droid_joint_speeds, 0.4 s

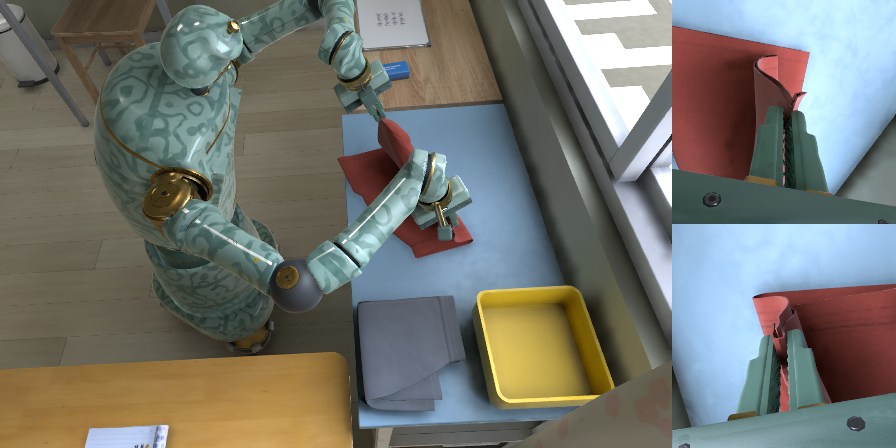R joints 117 40 -79 84 114 -102 -34, 707 -221 879, 36 11 -93, -87 -32 -38, 8. L joints 133 14 -82 98 137 -131 58, 564 33 952, 37 11 -92, 88 29 38, 4. Torso joints 100. Base. Camera 530 -755 1695, -6 55 -83, 100 2 -6

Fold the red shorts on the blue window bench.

[0.09, -0.33, -0.01, -0.58, 0.13, -0.17, -0.13, 0.95, -0.04, -0.09, 0.14, -0.77, -0.01, -0.16, -0.60, 0.99, 0.000, 0.000, 0.000, 0.000]
